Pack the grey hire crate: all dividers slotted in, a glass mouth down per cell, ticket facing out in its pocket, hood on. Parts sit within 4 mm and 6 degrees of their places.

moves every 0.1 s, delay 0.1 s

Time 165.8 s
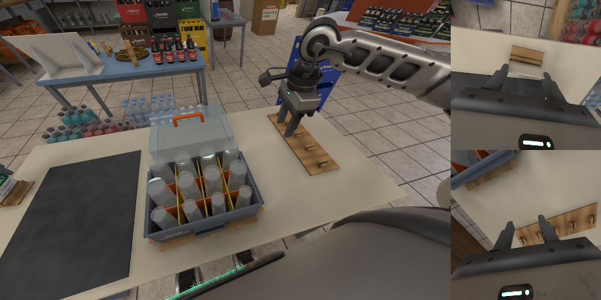C550 R539578335500600500488500599050e605534302 L334601299500600500484500599069e376530244 E481550

R452501516500497500500 L542476495500511500500
R452501516500498500500 L548483495500513500500
R451501517501498501500 L551486494499514499500
R451501517501497501500 L552486494499514499500e498492483
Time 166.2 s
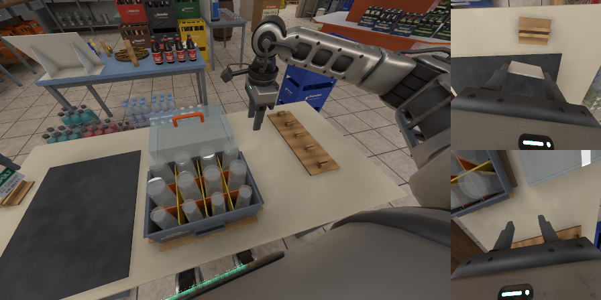C550 R518578343500600500484500599050e587535316 L353591297499600501501499600069e373522230 E481550

R451501517500497500500 L552486494500513499500e499492487
R452501517500497500500 L552486493500513499500
R452501517 L551486492499514499500
R451501517501498501500 L551486492499514499500
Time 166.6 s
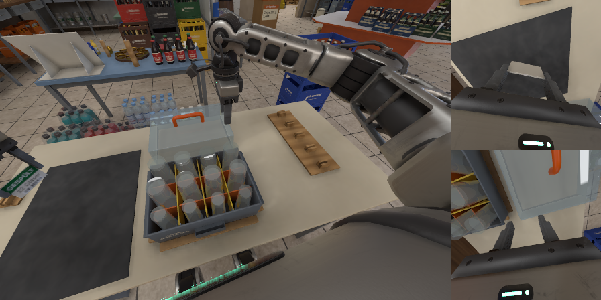C550 R496578350501600500480501598050e565535324 L376585295499600501522499598069e372519223 E481550

R451502517501497501500 L551486493499514499500
R453501517501497501500 L551487492499514500500e502490506
R460501515501498500500 L552486492500514500500e503488509
R467501512501498500500 L552486491500514499500e504489512
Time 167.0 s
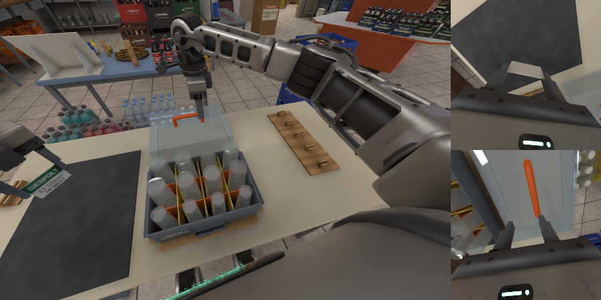C550 R475579357500600500477500597050e542533325 L398579291499600500542500591069e372517224 E481550

R476501509 L551486491499514499500e505488516
R485500507 L551486491499514499500e507486520
R493500505 L551486491500514499500e510485523
R497500502500499501500 L551486491500514499500e512483525
